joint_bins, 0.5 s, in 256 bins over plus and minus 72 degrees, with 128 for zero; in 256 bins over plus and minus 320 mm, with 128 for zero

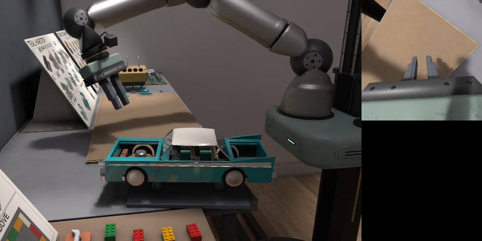R joints 26 56 49 70 -23 91 -113, 589 34 110, -42 17 -89, 70 69 -19, 18. Torso joints 457. Base. Camera 581 886 323, -17 -94 -30, -98 17 0

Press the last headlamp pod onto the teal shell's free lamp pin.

140 117 109 141 120 126 147 43 128 128 128 128
